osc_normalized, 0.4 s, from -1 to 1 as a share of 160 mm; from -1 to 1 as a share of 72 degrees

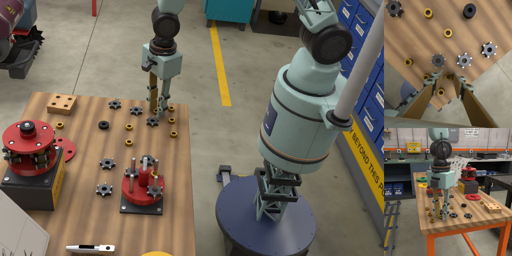R 579 56 27, 0 0 -100, 64 -77 0, 37. Camera 615 1255 924, -11 -77 -63, -99 4 13

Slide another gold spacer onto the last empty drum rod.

[0.001, -0.005, -0.001, 0.000, 0.000, 0.000, 1.00]
